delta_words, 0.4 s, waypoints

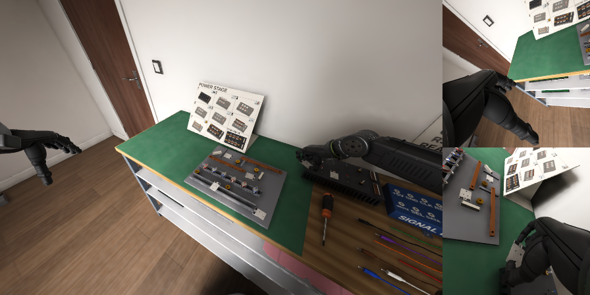R 335 438 405, 0 100 0, -47 0 88, 24, tips 13 14 91, 14 63 92, 5 38 53, -8 35 47, -18 35 43. L -377 258 242, 0 100 0, 13 0 -99, 81, tips 13 10 103, 18 -89 104, 3 -90 105, -11 -90 102, -24 -88 86. Base. Camera 540, 0 65 76, 100 0 0

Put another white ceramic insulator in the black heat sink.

R right 63 away 38 cw 28 close 15t500506499i501493498m500500500r500500500l501499500 L right 0 B500500500
